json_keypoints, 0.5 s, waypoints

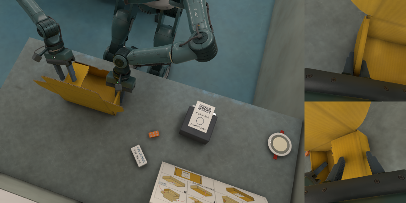R 534 -99 93, 47 38 -80, 10 -92 -38, 54. L 516 120 28, 49 5 -87, 10 -100 -1, 9. Base. Camera 802 394 1080, -30 -13 -95, -39 92 0
{"right": {"points": [477.6, -144.7, 188.8, 529.9, -64.9, 107.3, 537.1, -132.9, 78.9]}, "left": {"points": [457.6, 113.4, 131.9, 517.9, 105.2, 27.4, 515.1, 134.2, 27.6]}, "base": [0.0, 0.0, 0.000]}

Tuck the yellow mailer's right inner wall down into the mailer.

{"right": {"points": [474.4, -111.4, 185.5, 529.2, -57.4, 86.3, 536.9, -130.7, 78.3]}, "left": {"points": [456.4, 112.7, 127.0, 517.8, 109.2, 23.5, 515.8, 129.1, 23.6]}, "base": [-0.1, -0.2, 0.000]}
